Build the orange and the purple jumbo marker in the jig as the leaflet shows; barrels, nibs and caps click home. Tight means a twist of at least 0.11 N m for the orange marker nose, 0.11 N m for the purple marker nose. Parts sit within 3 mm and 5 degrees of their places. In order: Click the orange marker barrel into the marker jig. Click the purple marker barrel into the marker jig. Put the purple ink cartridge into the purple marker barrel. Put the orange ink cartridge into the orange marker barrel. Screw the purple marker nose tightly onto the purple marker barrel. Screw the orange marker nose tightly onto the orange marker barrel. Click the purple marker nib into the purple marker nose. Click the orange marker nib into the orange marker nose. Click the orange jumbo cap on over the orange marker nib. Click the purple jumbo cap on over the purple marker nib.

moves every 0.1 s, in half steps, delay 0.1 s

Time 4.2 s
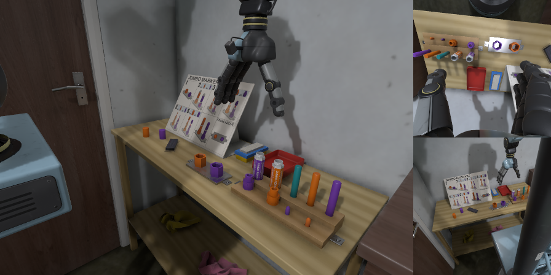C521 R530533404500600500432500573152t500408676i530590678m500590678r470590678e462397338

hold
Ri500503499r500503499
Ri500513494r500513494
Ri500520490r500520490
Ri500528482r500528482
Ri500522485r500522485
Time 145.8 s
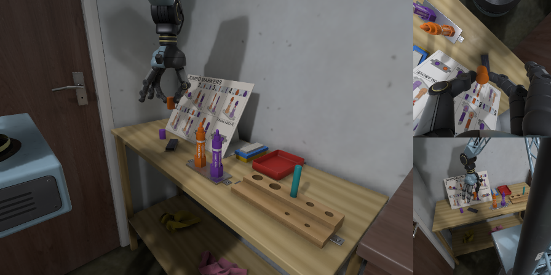C521 R471541453499600501403499523020t500477674i530598675m500521677r470594676e450399364

R586500404
R585500406
R573504418
R555508440
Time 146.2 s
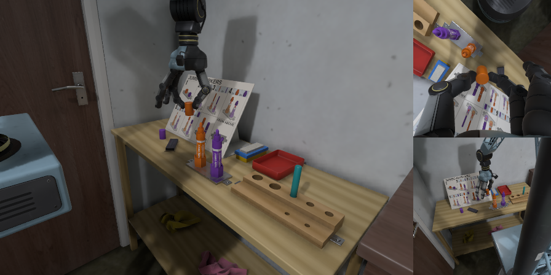C521 R489541433499600500403499523020t500477674i530595676m500521677r470594676e452397353

R531510465
R513506487
hold
hold
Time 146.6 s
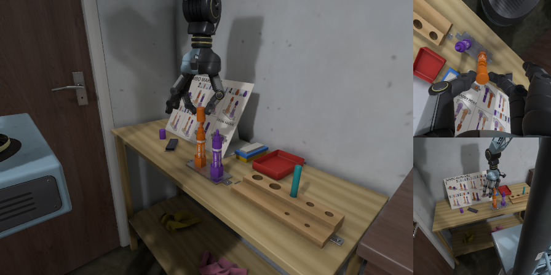C521 R497543424499600500403499523020t500477674i530595676m500521677r470594676e454396349

hold
hold
R500504500501500503500
R500508500501500505500
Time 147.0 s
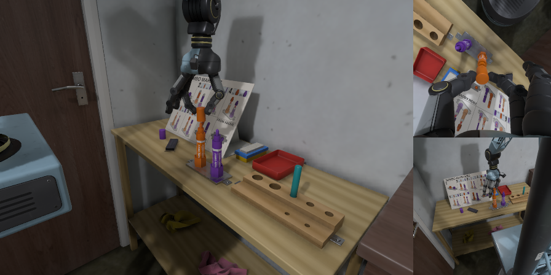C521 R497543424499600500403499523020t500477674i530595676m500521677r470594676e454396349

R502510501501500505500
R501510503
R499514502501500503500
R498516499
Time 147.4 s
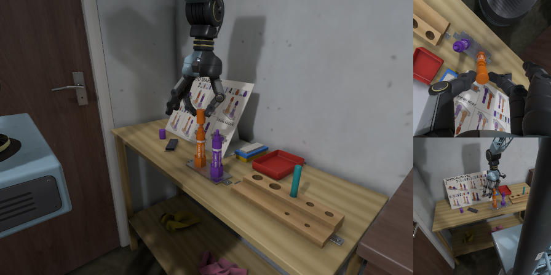C521 R497545425496600501403496523020t500477674i530595676m500521677r470594676e457397350

R501516498
R500514500
R500514500
R500514500
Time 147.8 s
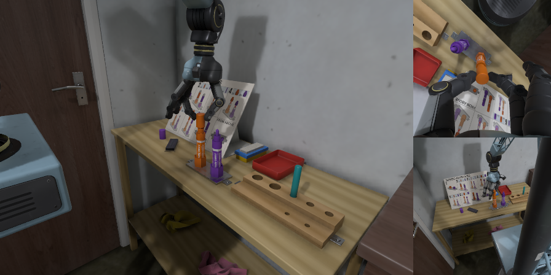C521 R497548425495600501403495523020t500477674i530595676m500521677r470594676e459399351

R498516499
R496516500
R497516501
R498514499
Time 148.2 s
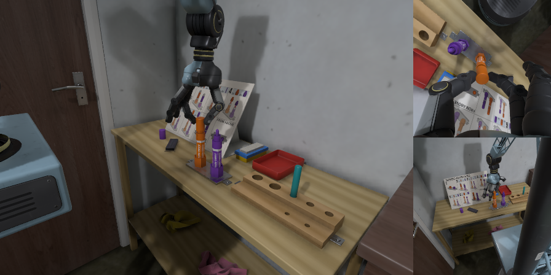C521 R496552424495600501403495523020t500477674i530595676m500521677r470594676e460400352

R498514499
R498516499
R498520499
R500522500
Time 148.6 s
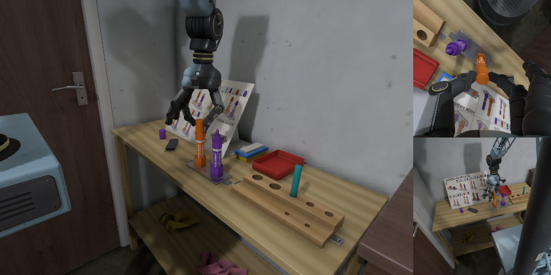C521 R496553424496600501403495523020t500478674i530595676m500521677r470594676e462400353

R498522499
R498520499
R498514499
R498506499
R498500499
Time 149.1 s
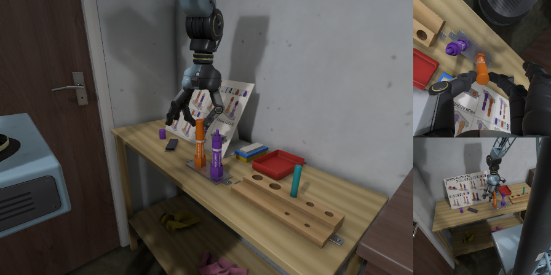C521 R496553424496600501403495523020t500478674i530595676m500521677r470594676e462400353

R498498499
R500498500
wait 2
R498498499t500518493m500471487
Rt500500499m500499500
Rt500499500m500500501
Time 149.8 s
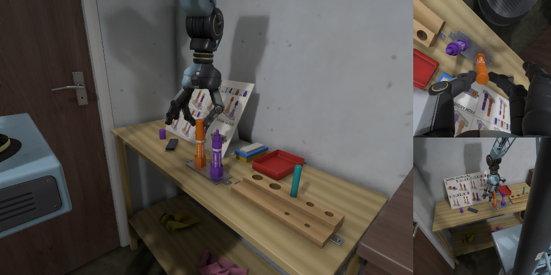C521 R496553424495600501403495523021t500477674i530595676m500521678r470594676e461400353

R500498500m500501500
R500494500t500500499
R500488500t500500499i500502499m500501499r500502499
R500472500t500495500i500506497m500505499r500506498
R498456503t500492501i500516492m500508500r500518491
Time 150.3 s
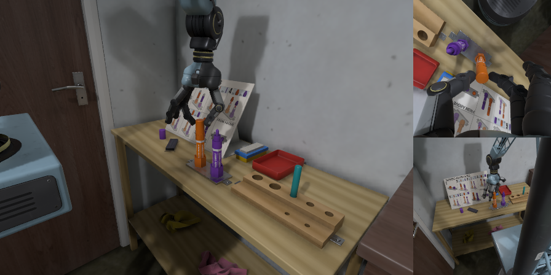C521 R496552424495600501403495523026t500474674i530595676m500524678r470594676e461400352

R486454520t500491501i500517491r500518490
R471462544t500495501i500516490m500504500r500516490e472492511
R452480576498500499500t500499501i500514489m500501500r500515489
R435492601i500512490r500512491
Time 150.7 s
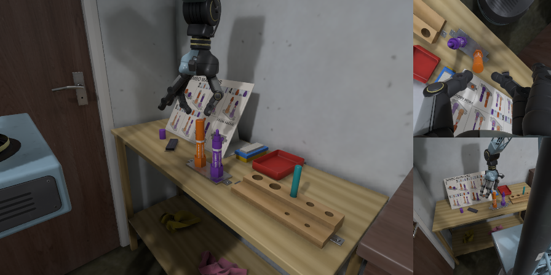C521 R493543428495600501403495523041t500467675i530612667m500531678r470612667e455397351

R426500612499500497500i500509493
R426500614i500505496r500504497
R425504613
R426510612501498498500
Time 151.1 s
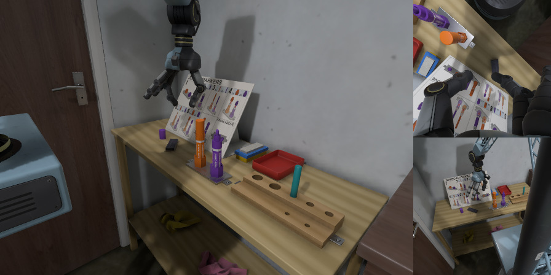C521 R479542450497600500403497523040t500467676i530624657m500531678r470624658e454401364

R428526608
R430542605501500498500
R435564596501500498500r500502498
R441582586
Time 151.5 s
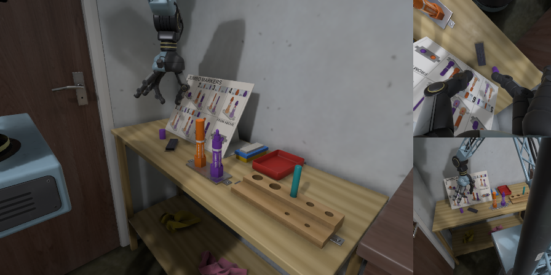C521 R463547473498600499403498523040t500467676i530624657m500531678r470623658e453409381

R452598569
R464604553503500499500
R479590532
R489566514
